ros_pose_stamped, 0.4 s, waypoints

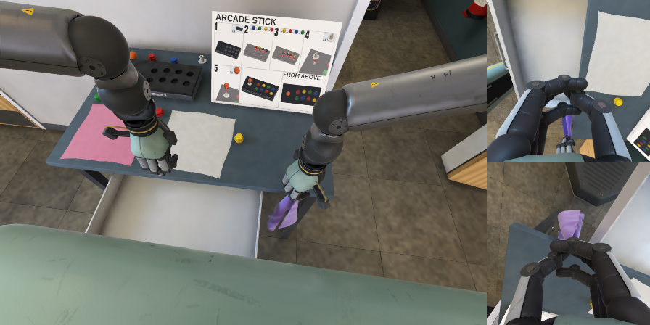R 396 -105 869, 0 0 -100, -49 87 0, 0, tips 0 -8 144, 23 -14 125, 0 9 146, -23 -14 125. L 378 242 972, -1 0 -100, 100 -1 -1, 0, tips 0 0 143, 23 14 124, 0 -12 147, -23 14 124. Base. Head 8 60. Camera 121 10 1475, 49 7 -87, 14 -99 0
right_pose: {position: {x: 0.3963, y: -0.1052, z: 0.8687}, orientation: {x: 0.255, y: -0.967, z: -0.002, w: 0.001}}
right_gripper: {position: 0.0000}
right_thumb: {thumb_x: 0.0000, thumb_y: -0.0076, thumb_z: 0.1435}
right_index: {index_x: 0.0230, index_y: -0.0144, index_z: 0.1246}
right_middle: {middle_x: 0.0000, middle_y: 0.0094, middle_z: 0.1457}
right_ring: {ring_x: -0.0230, ring_y: -0.0142, ring_z: 0.1246}
left_pose: {position: {x: 0.3780, y: 0.2423, z: 0.9723}, orientation: {x: -0.711, y: -0.703, z: 0.003, w: 0.004}}
left_gripper: {position: 0.0000}
left_thumb: {thumb_x: 0.0000, thumb_y: 0.0000, thumb_z: 0.1425}
left_index: {index_x: 0.0230, index_y: 0.0144, index_z: 0.1242}
left_middle: {middle_x: 0.0000, middle_y: -0.0124, middle_z: 0.1467}
left_ring: {ring_x: -0.0230, ring_y: 0.0143, ring_z: 0.1243}
base: {forward: 0.0000, left: 0.0000, turn_left: 0.000}
head: {pan: 0.139, tilt: 1.045}

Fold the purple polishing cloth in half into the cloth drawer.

right_pose: {position: {x: 0.4322, y: -0.1049, z: 0.8511}, orientation: {x: 0.255, y: -0.967, z: -0.002, w: 0.000}}
right_thumb: {thumb_x: 0.0000, thumb_y: -0.0023, thumb_z: 0.1411}
right_index: {index_x: 0.0230, index_y: -0.0140, index_z: 0.1240}
right_middle: {middle_x: 0.0000, middle_y: 0.0026, middle_z: 0.1430}
right_ring: {ring_x: -0.0230, ring_y: -0.0148, ring_z: 0.1243}
left_pose: {position: {x: 0.3780, y: 0.2422, z: 0.9723}, orientation: {x: -0.711, y: -0.703, z: 0.004, w: 0.004}}
left_gripper: {position: 0.0002}
left_thumb: {thumb_x: 0.0000, thumb_y: -0.0059, thumb_z: 0.1393}
left_index: {index_x: 0.0230, index_y: 0.0147, index_z: 0.1247}
left_middle: {middle_x: 0.0000, middle_y: -0.0028, middle_z: 0.1429}
left_ring: {ring_x: -0.0230, ring_y: 0.0139, ring_z: 0.1248}
base: {forward: 0.0001, left: -0.0001, turn_left: 0.000}
head: {pan: 0.137, tilt: 1.042}
